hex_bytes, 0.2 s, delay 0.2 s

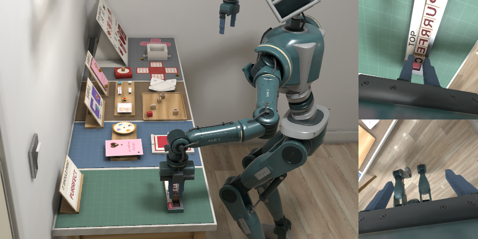R 255 766 2151, 0 100 0, 49 0 87, 110. L 30 1029 1253, 0 100 0, 99 0 12, 21. Base. Camera 1069, 2 51 86, 100 -4 0

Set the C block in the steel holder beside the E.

800800800800800800000811809832800800800E1C800800800
